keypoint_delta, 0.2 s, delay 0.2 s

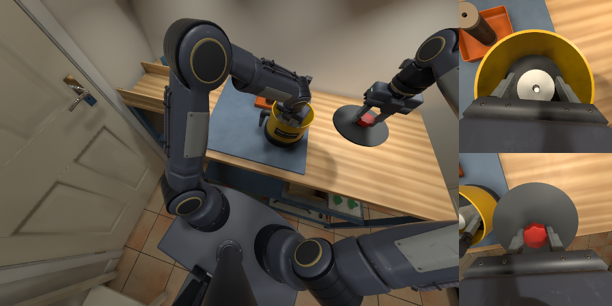R 450 404 332, 0 100 0, 92 0 -38, 43. L 262 511 443, 31 88 37, 77 0 -64, 80. Base. Camera 633, 0 89 46, 100 0 0

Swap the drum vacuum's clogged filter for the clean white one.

R500499500511500495488501504 L493445492503500497496500502
